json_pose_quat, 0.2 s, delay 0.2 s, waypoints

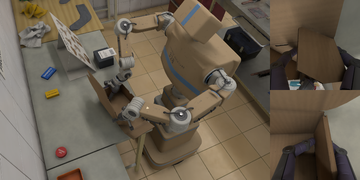R 524 -117 18, 64 2 -77, 3 -100 1, 3, tips 0 -6 143, 0 13 147. L 477 78 54, 1 -44 -90, 100 5 -2, 85, tips 0 53 146, 0 -49 147. Base. Camera 728 680 1189, -28 -53 -80, -91 42 5
{"right": {"position": [0.524, -0.117, 0.018], "rotation": [0.003, -0.940, -0.017, -0.341], "gripper": 0.003, "thumb": [0.000, -0.006, 0.143], "index": [0.000, 0.013, 0.147]}, "left": {"position": [0.477, 0.078, 0.054], "rotation": [0.158, 0.670, 0.707, -0.161], "gripper": 0.085, "thumb": [0.000, 0.053, 0.146], "index": [0.000, -0.049, 0.147]}, "base": [0.000, 0.000, 0.000]}

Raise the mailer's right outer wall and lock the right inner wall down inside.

{"right": {"position": [0.524, -0.113, 0.017], "rotation": [-0.009, -0.940, -0.013, -0.342], "gripper": 0.000, "thumb": [0.000, 0.007, 0.136], "index": [0.000, -0.018, 0.129]}, "left": {"position": [0.475, 0.141, 0.065], "rotation": [0.147, 0.687, 0.697, -0.144], "gripper": 0.083, "thumb": [0.000, 0.050, 0.146], "index": [0.000, -0.049, 0.146]}}
